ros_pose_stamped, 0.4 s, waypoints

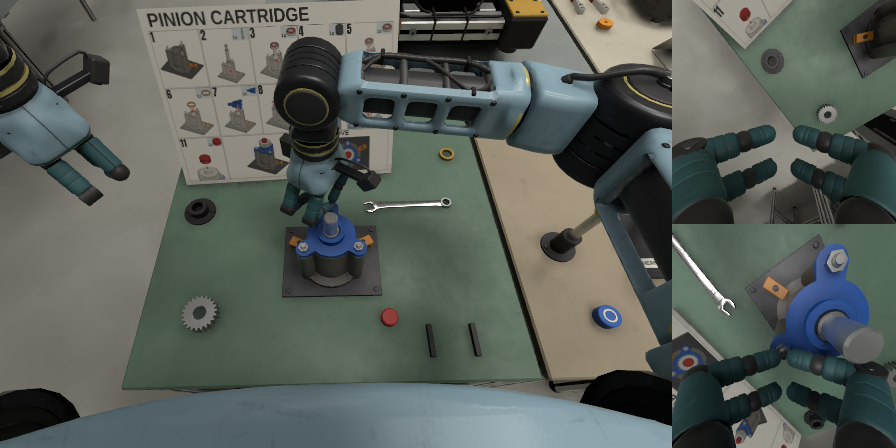R 409 17 105, 0 0 -100, -85 53 0, 4, tips 19 -10 109, 19 10 109, -19 10 109, -19 -10 109. L 372 287 216, 0 0 -100, -60 -80 0, 14, tips 19 15 109, 19 -15 109, -19 -14 109, -19 14 109. Base. Camera 120 0 544, 49 -1 -87, -3 -100 0
right_pose: {position: {x: 0.4088, y: 0.0171, z: 0.1046}, orientation: {x: -0.486, y: 0.874, z: -0.001, w: 0.002}}
right_gripper: {position: 0.0041}
right_thumb: {thumb_x: 0.0186, thumb_y: -0.0102, thumb_z: 0.1091}
right_index: {index_x: 0.0186, index_y: 0.0100, index_z: 0.1092}
right_middle: {middle_x: -0.0186, middle_y: 0.0099, middle_z: 0.1090}
right_ring: {ring_x: -0.0186, ring_y: -0.0100, ring_z: 0.1093}
left_pose: {position: {x: 0.3720, y: 0.2867, z: 0.2160}, orientation: {x: 0.948, y: -0.318, z: -0.001, w: 0.001}}
left_gripper: {position: 0.0137}
left_thumb: {thumb_x: 0.0185, thumb_y: 0.0150, thumb_z: 0.1092}
left_index: {index_x: 0.0186, index_y: -0.0149, index_z: 0.1092}
left_middle: {middle_x: -0.0186, middle_y: -0.0142, middle_z: 0.1086}
left_ring: {ring_x: -0.0186, ring_y: 0.0142, ring_z: 0.1086}
base: {forward: 0.0000, left: 0.0000, turn_left: 0.000}

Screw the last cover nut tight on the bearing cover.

right_pose: {position: {x: 0.4125, y: 0.0140, z: 0.1045}, orientation: {x: -0.375, y: 0.927, z: -0.002, w: 0.000}}
right_gripper: {position: 0.0000}
right_thumb: {thumb_x: 0.0186, thumb_y: -0.0051, thumb_z: 0.1061}
right_index: {index_x: 0.0186, index_y: 0.0020, index_z: 0.1045}
right_middle: {middle_x: -0.0186, middle_y: 0.0014, middle_z: 0.1041}
right_ring: {ring_x: -0.0186, ring_y: -0.0013, ring_z: 0.1042}
left_pose: {position: {x: 0.3719, y: 0.2869, z: 0.2159}, orientation: {x: 0.948, y: -0.318, z: -0.001, w: 0.001}}
left_gripper: {position: 0.0135}
left_thumb: {thumb_x: 0.0185, thumb_y: 0.0149, thumb_z: 0.1092}
left_index: {index_x: 0.0186, index_y: -0.0153, index_z: 0.1094}
left_middle: {middle_x: -0.0186, middle_y: -0.0137, middle_z: 0.1080}
left_ring: {ring_x: -0.0186, ring_y: 0.0137, ring_z: 0.1080}
base: {forward: -0.0001, left: 0.0000, turn_left: 0.000}
